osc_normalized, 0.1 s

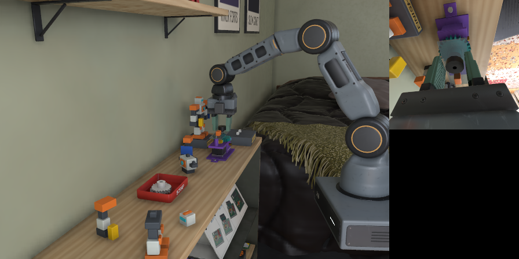R 495 -245 101, 1 0 -100, -98 20 0, 37. Camera 461 1000 414, 10 -96 -25, -99 -10 -2

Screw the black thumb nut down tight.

[0.000, 0.000, 0.000, 0.002, -0.001, 0.332, 0.22]
